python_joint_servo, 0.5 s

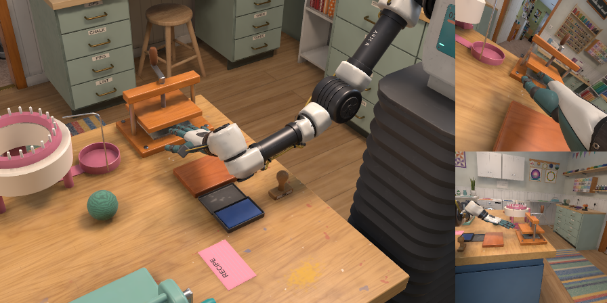R joints 34 -1 47 -52 -86 105, 538 -366 41, 6 -25 -97, -11 -96 24, 49, tips 68 87 87, 34 146 93, 6 157 97, -23 148 94, -49 124 82. Torso joints 462. Camera 1086 591 946, -45 -64 -62, -83 56 2
arm.servo_j([0.590, -0.012, 0.818, -0.907, -1.493, 1.833])
arm.gripper.move(0.049)
arm.move_thumb(0.068, 0.087, 0.087)
arm.move_index(0.034, 0.146, 0.093)
arm.move_middle(0.006, 0.157, 0.097)
arm.move_ring(-0.023, 0.148, 0.094)
arm.move_little(-0.049, 0.124, 0.082)
torso.move(0.462)

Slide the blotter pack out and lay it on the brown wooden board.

arm.servo_j([0.619, 0.045, 0.574, -0.957, -1.349, 1.983])
arm.gripper.move(0.050)
arm.move_middle(0.006, 0.158, 0.097)
arm.move_ring(-0.023, 0.148, 0.093)
arm.move_little(-0.049, 0.123, 0.082)
